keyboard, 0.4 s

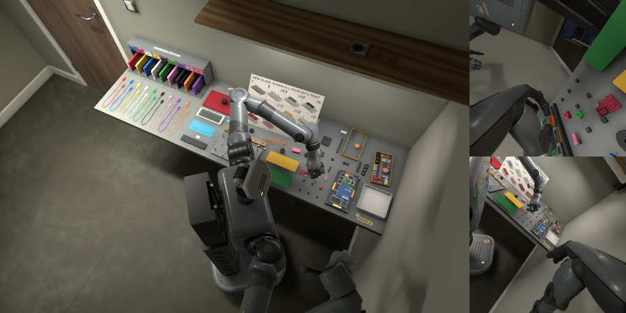R 235 1124 159, 1 97 -24, 50 21 84, 96, tips 17 -13 122, 29 106 123, 6 107 125, -18 107 121. L 295 1409 654, 52 83 -17, 28 2 96, 6, tips 17 -29 108, 25 -60 109, 6 -44 66, -13 -41 59. Base. Camera 2304, -7 88 47, 100 8 0

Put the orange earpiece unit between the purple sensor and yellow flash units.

L> d41 f7 s3 i1 q21 j10 x6
